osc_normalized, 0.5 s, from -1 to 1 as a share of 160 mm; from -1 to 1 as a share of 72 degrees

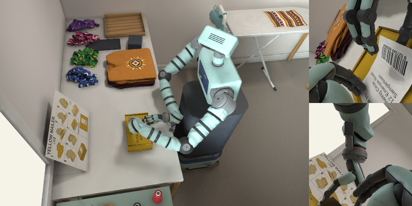R 483 154 110, 88 1 -47, 47 4 88, 29, tips 13 15 104, 18 57 105, 4 56 105. L 568 152 83, 21 -3 -98, 3 100 -3, 37, tips 12 -14 104, 18 -64 105, 4 -64 105. Base. Camera 600 910 1368, -13 -58 -81, -99 16 4

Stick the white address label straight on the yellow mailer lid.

[0.004, -0.007, -0.003, 0.000, 0.000, 0.000, 0.39, 0.002, 0.020, 0.000, 0.000, 0.000, 0.000, 0.000, 0.000, 0.000, 0.000, 0.000, 0.000, 0.000, 0.000, 0.000, 0.08, 0.000, 0.000, 0.000, 0.000, 0.000, 0.000, 0.000, 0.000, 0.000, 0.000, 0.000, 0.000]
